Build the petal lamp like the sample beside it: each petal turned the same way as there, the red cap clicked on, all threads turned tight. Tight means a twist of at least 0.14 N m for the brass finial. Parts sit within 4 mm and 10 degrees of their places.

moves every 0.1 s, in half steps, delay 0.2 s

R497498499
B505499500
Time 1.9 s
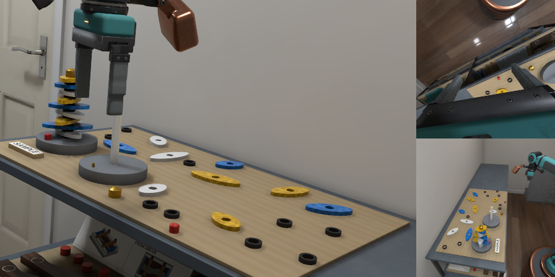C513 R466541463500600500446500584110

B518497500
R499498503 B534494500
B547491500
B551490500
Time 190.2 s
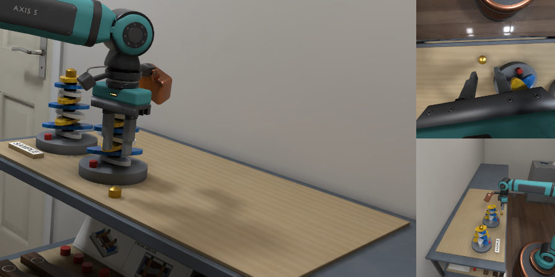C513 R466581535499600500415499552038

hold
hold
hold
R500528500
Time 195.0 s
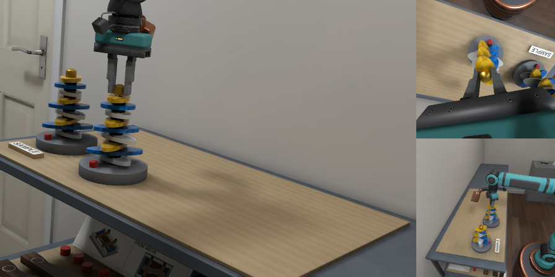C513 R460555568500600500407500538025

R499500498502632499500
R499500498500632500500
R499500498500632500500
R499500498500632500500
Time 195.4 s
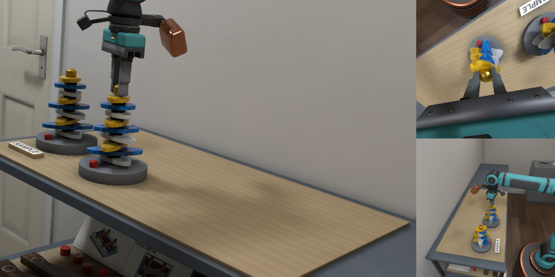C513 R460555568500600500454500589025

R499500498500632500500
R499500498500632500500
R499500498500632500500
R499500498500626500500
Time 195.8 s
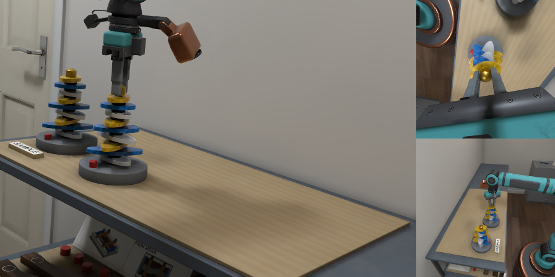C513 R460555568500600500542500591025

R499500498500602500500
R499500498500574500500
R499500498500552500500
R499500498500544500500
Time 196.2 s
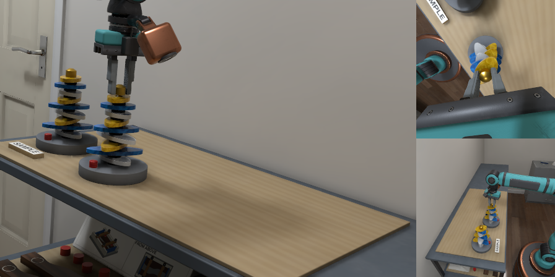C513 R460555568500600500589500546025

R499500498500544500500
R499500498500548500500
R499500498500574500500
R499500498500602500500
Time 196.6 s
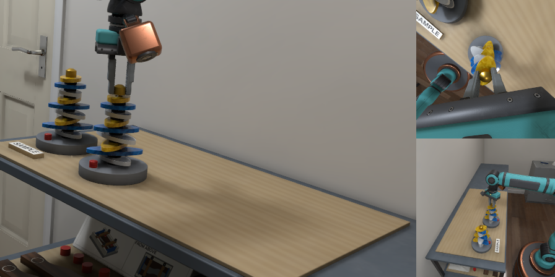C513 R460555568500600500598500520025

R499500498500624500500
R499500498500622500500
R499500498500586500500
R499500498500544500500
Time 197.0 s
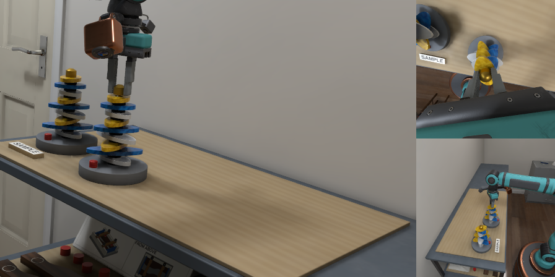C513 R460555568500600500593500463025

hold
hold
hold
R499500498500452500510
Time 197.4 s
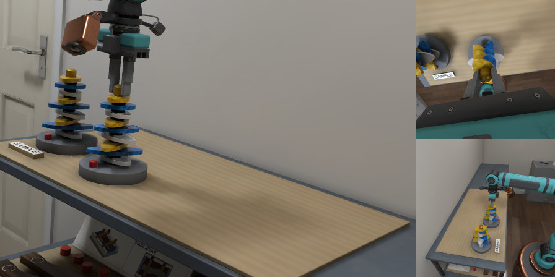C513 R461555568500600500578500438025

R499500498500406500509
R499500498500372500500
R496498498500364500500
R496496498500364500500
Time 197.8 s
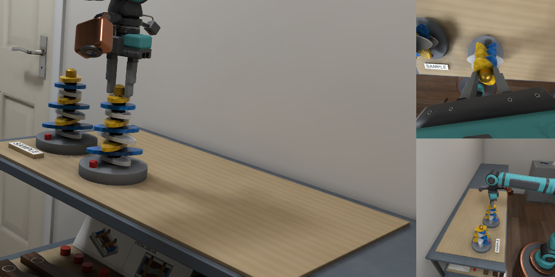C513 R461555568500600500597500477034

R496496498500364500500
R499498498502364499500
R499498498502364499500
R499498498502364499500
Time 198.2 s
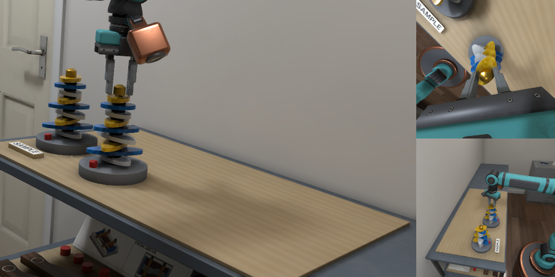C513 R460555568499600500588501548034

R499496498502366499500
R499498498502366499500
R498498497502366499500
R498498497502364499500
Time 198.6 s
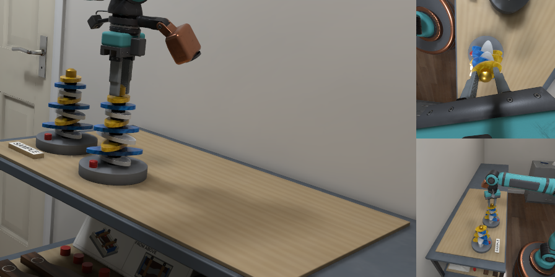C513 R460555568499600500524500597034

R498498497500364500500
R499498498500364500500
R499498498500366500500
R499496498502366499500
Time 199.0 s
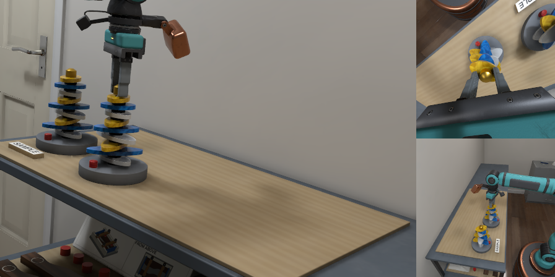C513 R460555568500600499436500577034

R499496498502366499500
R499498498501364502500
R499498498500364500500
R500498500500364500500
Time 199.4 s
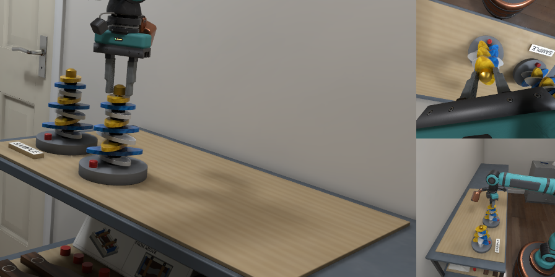C513 R460555568501600500400501505034

R499498498500366500500
R499498498498366501500
R499498498498366501500
R499498498498364501500
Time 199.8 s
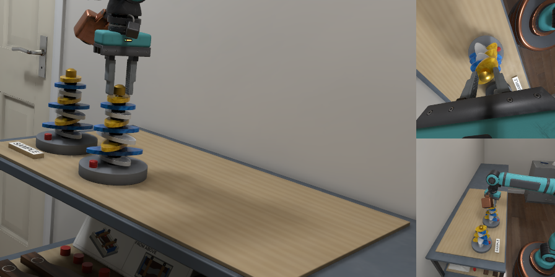C513 R460555568501600500422501437034

R497498499500364500500
R499498498500364500500
R499496498500380500484
R499496498498458501500
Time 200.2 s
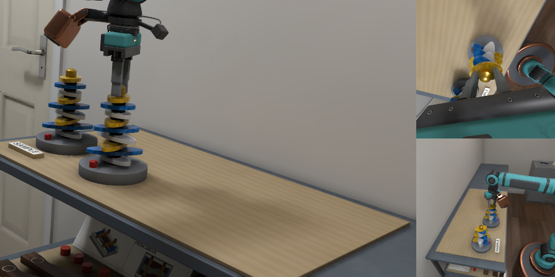C513 R460555568500600500494500400034

R497498499498546501500
R499498498500612500500
R499498498500632500500
R499498498500636500492
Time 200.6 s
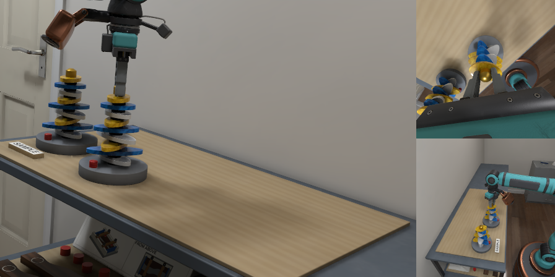C513 R460555568500600500511500401025

R499498498500636500500
R499498498500636500500
R499498498500636500500
R499498498500636500500
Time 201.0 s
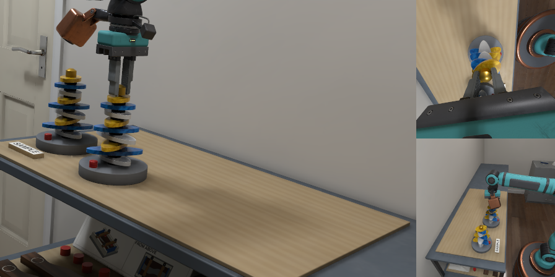C513 R460555568500600500434500425025

R499498498500634500500
R499498498500634500500
R499498498500634500500
R499498498500636500500
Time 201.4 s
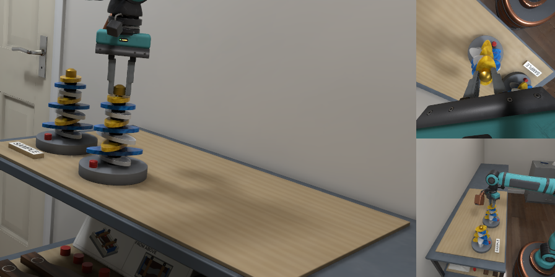C513 R460555568500600500400500498025

R499498498500636500500
R499498498500636500500
R499498498500636500500
R499498498500636500500
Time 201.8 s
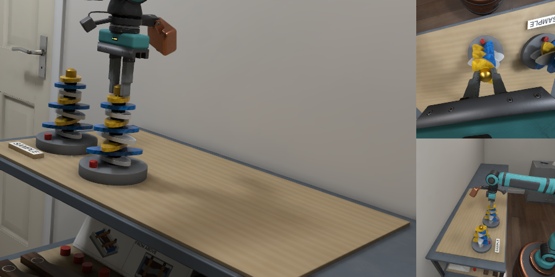C513 R460555568500600500439500579025

R499498498500634500500
R499498498500634500500
R499498498500634500500
R499498498500636500500
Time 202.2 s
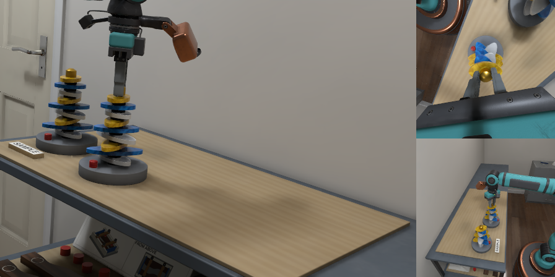C513 R460555568500600500517500598025

R499498498500636500500
R499498498500636500500
R499498498500636500500
R499498498500634500500
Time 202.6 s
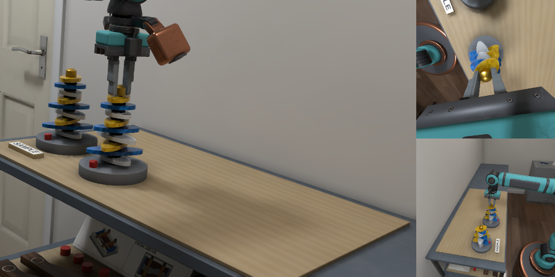C513 R460555568500600500585500553025

R499498498500634500500
R499498498500634500500
R499498498500628500500
R499498498500590500500
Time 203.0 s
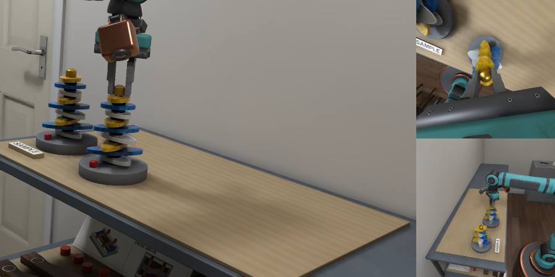C513 R460555568500600500597500474025

R499498498500546500500
hold
hold
hold
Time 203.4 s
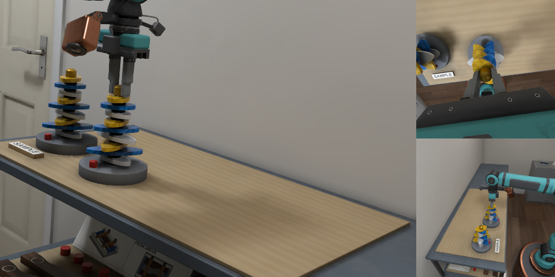C513 R460555568500600500579500439025

R499498498500454500510
R499498498500408500509
R499498498500372500500
R498498497500366500500
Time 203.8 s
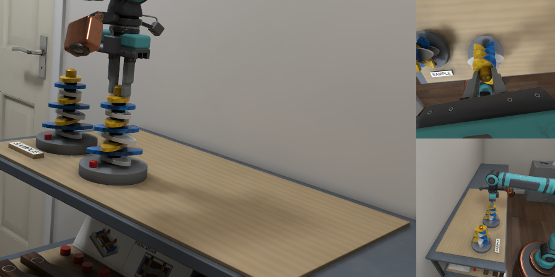C513 R461555568500600500591500458034

R498498497500364500500
R496498498500364500500
R497496499502364499500
R497496499502364499500
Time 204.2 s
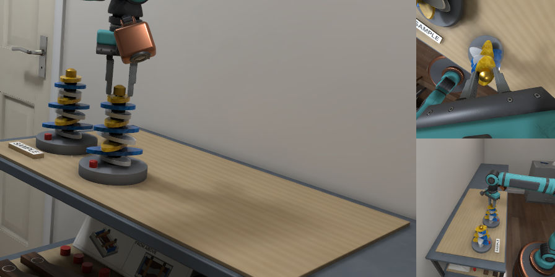C513 R460555568499600500592501538034

R499496498502366499500
R499498498501366497500
R499498498502366499500
R499498498502364499500
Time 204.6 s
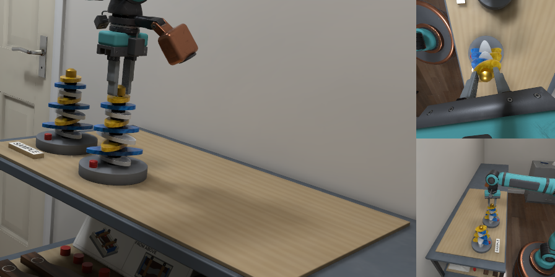C513 R460555568499600500544501590034

R499498498500364500500
R499498498500364500500
R499498498500364500500
R499498498502366499500
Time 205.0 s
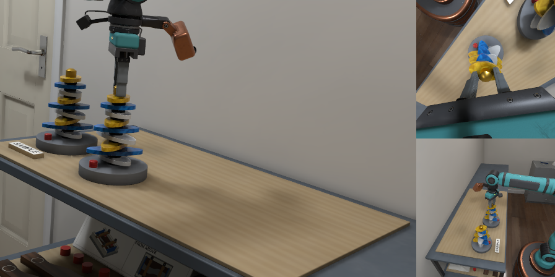C513 R460555568500600499453501588034

R499498498503366501500
R499496498501366502500
R499496498500364500500
R499498498500364500500
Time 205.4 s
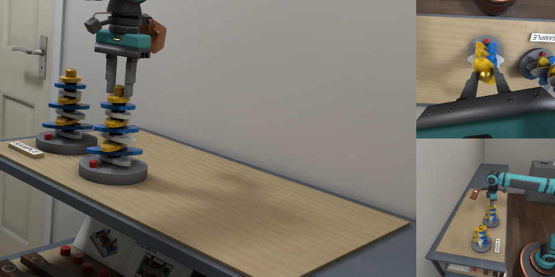C513 R460555568500600500403500526034

R496498498500364500500
R499498498500366500500
R499498498500366500500
R499498498498366501500
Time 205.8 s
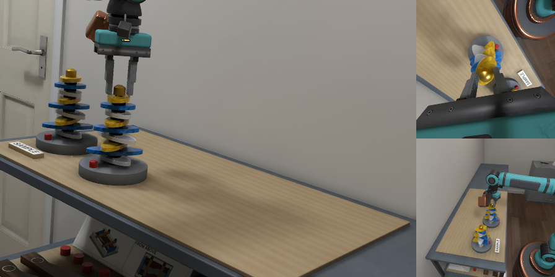C513 R460555568501600500416501446034

R499498498498364501500
R499498498498364501500
R499498498500364500500
R499496498500380500484
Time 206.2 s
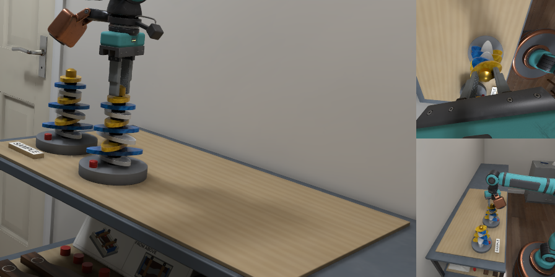C513 R461555568500600500484500401034

R497496499500458500500
R499498498498546501500
R499498498500610500500
R499498498500632500500
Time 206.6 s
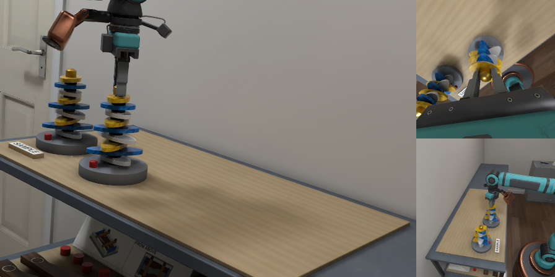C513 R460555568500600500527500404025

R499498498500636500492
R499498498500636500500
R499498498500636500500
R499498498500636500500
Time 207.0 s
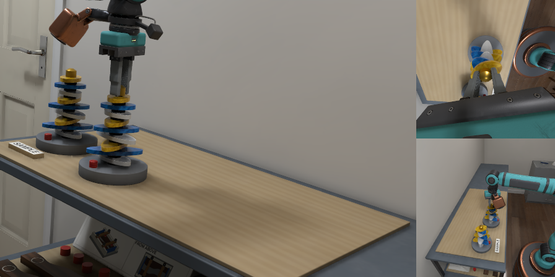C513 R460555568500600500451500413025

R499498498500636500500
R499498498500636500500
R499498498500634500500
R499498498500634500500
